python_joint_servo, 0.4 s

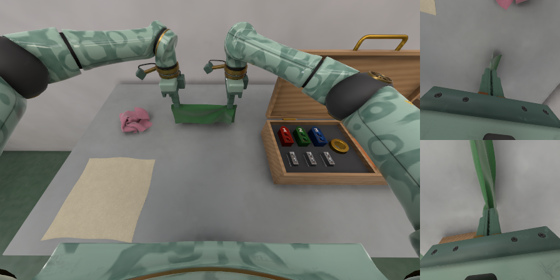R joints 93 14 -79 67 119 -117 1, 588 -77 130, 1 0 -100, 100 1 1, 2. L joints 107 21 -105 71 -109 97 -71, 592 130 129, 0 -1 -100, 100 -1 0, 2. Torso joints 286. Base. Head 0 54. Camera 160 0 491, 58 0 -81, 0 -100 0
right.servo_j([1.621, 0.239, -1.387, 1.175, 2.085, -2.045, 0.023])
right.gripper.move(0.002)
left.servo_j([1.866, 0.360, -1.825, 1.234, -1.897, 1.690, -1.247])
left.gripper.move(0.002)
torso.move(0.286)
base.move(0.000, 0.000, 0.000)
head.move(0.001, 0.950)

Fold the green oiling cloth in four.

right.servo_j([1.626, 0.306, -1.413, 1.349, 2.120, -2.045, 0.135])
right.gripper.move(0.000)
left.servo_j([1.878, 0.430, -1.819, 1.409, -1.917, 1.682, -1.137])
left.gripper.move(0.000)
head.move(0.000, 0.950)
